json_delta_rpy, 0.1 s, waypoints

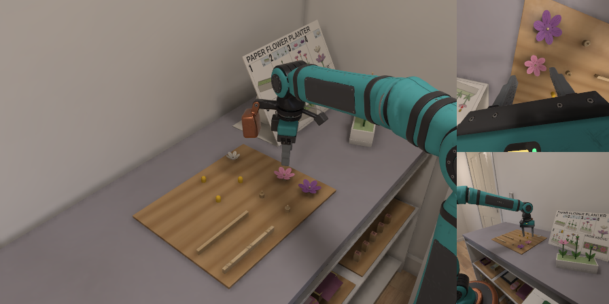R 615 -16 95, 0 -1 -100, -78 63 0, 64. Camera -219 568 819, 73 -36 -58, -45 -89 -1

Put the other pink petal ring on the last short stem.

{"arm": {"position": {"x": -0.9, "y": 7.7, "z": -16.3}, "rotation": {"roll": 0.2, "pitch": 0.0, "yaw": -0.9}}}
